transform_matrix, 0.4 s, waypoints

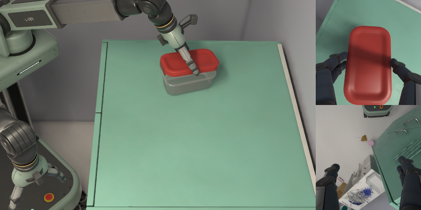R 682 -170 1200, 0 0 -100, 0 100 0, 126, tips 0 -75 146, 12 74 147, -12 74 147. L 690 394 1299, 31 33 -89, 87 -47 14, 92, tips 0 56 145, 12 -53 147, -12 -53 146. Camera 1301 -395 2283, -43 47 -77, 71 70 2
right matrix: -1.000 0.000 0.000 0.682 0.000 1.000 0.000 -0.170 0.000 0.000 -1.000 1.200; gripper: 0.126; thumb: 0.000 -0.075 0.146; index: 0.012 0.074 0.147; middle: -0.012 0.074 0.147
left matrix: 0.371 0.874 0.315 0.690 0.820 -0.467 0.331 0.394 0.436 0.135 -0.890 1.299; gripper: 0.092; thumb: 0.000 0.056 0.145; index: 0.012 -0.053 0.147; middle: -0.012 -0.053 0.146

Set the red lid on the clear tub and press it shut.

left matrix: 0.367 0.873 0.322 0.689 0.821 -0.466 0.328 0.388 0.437 0.144 -0.888 1.282; gripper: 0.077; thumb: 0.000 0.040 0.146; index: 0.012 -0.040 0.147; middle: -0.012 -0.038 0.146
